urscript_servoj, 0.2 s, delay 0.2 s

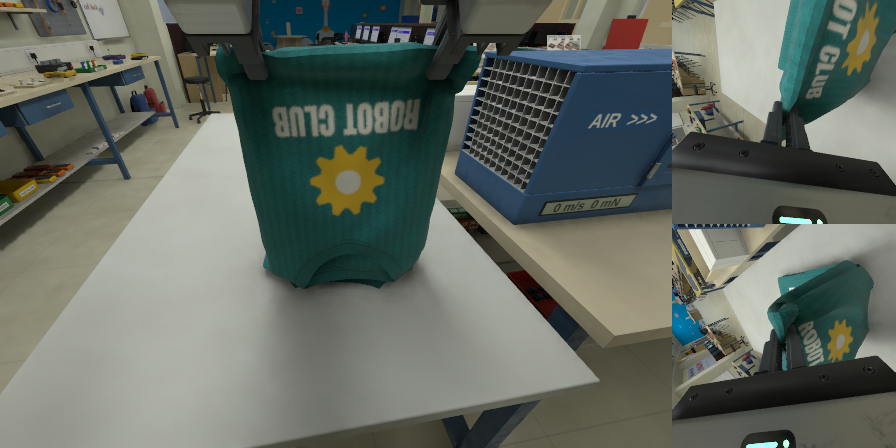R joints 141 31 -101 104 -87 78 159, 476 -88 1146, 72 5 -70, -70 -4 -72, 7. L joints 140 32 -98 106 91 -86 -14, 463 105 1146, 72 5 -70, -70 -5 -72, 7. Torso joints 289. Base. Head 3 35. Camera 128 4 1179, 81 4 -58, 5 -100 0
servoj([2.4626, 0.5488, -1.7675, 1.8101, -1.5130, 1.3652, 2.7736]) # right
rq_move(238) # right
servoj([2.4448, 0.5580, -1.7140, 1.8459, 1.5910, -1.5018, -0.2408]) # left
rq_move(240) # left
set_torso([0.289])
set_base([0.000, 0.000, 0.0000])
set_head([0.0491, 0.6185])

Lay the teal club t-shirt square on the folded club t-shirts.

servoj([2.3700, 0.5189, -1.8060, 1.7431, -1.5783, 1.2986, 2.7424]) # right
rq_move(242) # right
servoj([2.3518, 0.5436, -1.7542, 1.7877, 1.5180, -1.4390, -0.2719]) # left
rq_move(242) # left
set_base([0.000, 0.000, 0.0001])
set_head([0.0487, 0.6168])
